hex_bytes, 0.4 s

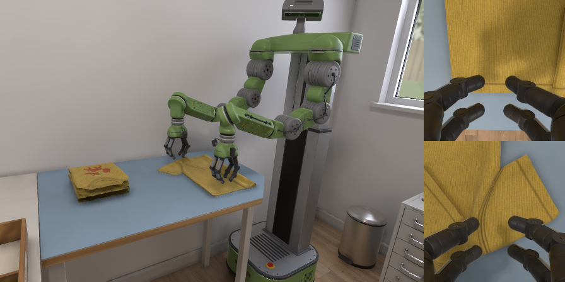R -140 416 1210, 1 100 1, -84 1 -54, 31, tips 18 -24 146, 18 23 147, -18 23 147, -18 -23 146. L 77 419 975, 1 100 1, 84 -1 55, 22, tips 18 19 147, 18 -19 146, -18 -19 147, -18 19 146. Base. Camera 1282, 2 27 96, 100 -7 0

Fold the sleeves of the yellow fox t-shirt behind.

895A8D8A0800800800C088008008008008008008008008008008008007F561F888800800800D3F800800800800800800800800800800800800800800800
